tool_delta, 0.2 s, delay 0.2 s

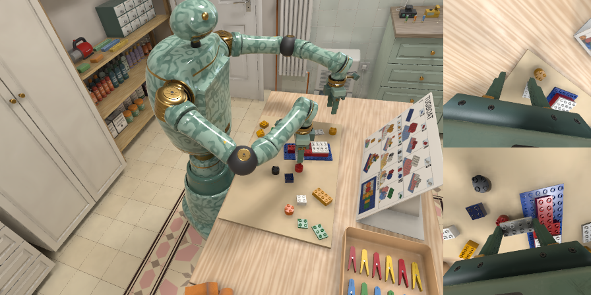R 213 763 745, 0 100 0, 14 0 99, 62. L 402 733 979, 0 100 0, 1 0 -100, 47. Base. Camera 834, -9 68 73, 99 13 0

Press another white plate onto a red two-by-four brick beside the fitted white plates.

R463563506499499501490 L500500500 B500500500
